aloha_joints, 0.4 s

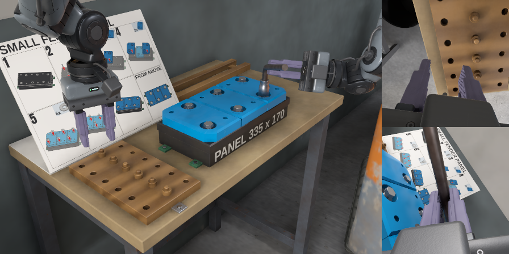R joints -29 20 -58 53 54 73 -33, 85 -113 157, 73 67 13, 15 -34 93, 13. L joints -20 48 -25 105 -48 -50 66, 205 315 112, 0 0 -100, -34 -94 0, 40. Torso joints 727. Base. Camera -400 700 511, 60 -64 -48, -74 -68 -1
[-0.357, 0.830, -0.441, 1.830, -0.837, -0.876, 1.158, 0.42, -0.499, 0.351, -1.006, 0.930, 0.950, 1.272, -0.570, 0.13, 0.727, 0.000, 0.000, 0.000]

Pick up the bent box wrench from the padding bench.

[-0.357, 0.830, -0.441, 1.829, -0.837, -0.876, 1.158, 0.42, -0.477, 0.278, -0.976, 0.805, 0.993, 1.342, -0.583, 0.36, 0.727, 0.000, 0.000, 0.000]
